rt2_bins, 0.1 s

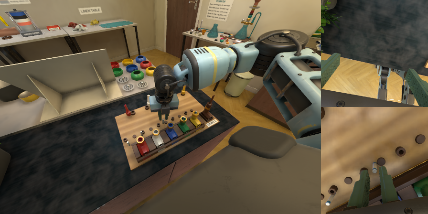R 478 -195 63, 1 0 -100, -34 -94 0, 17. L 438 272 261, 0 0 -100, 0 -100 0, 110. Base. Head -29 48. Camera 221 -38 468, 59 -32 -74, -48 -88 0

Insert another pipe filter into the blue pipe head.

0 128 127 125 128 128 128 215 128 128 128 128 128 128 0 128 128 128 128 128
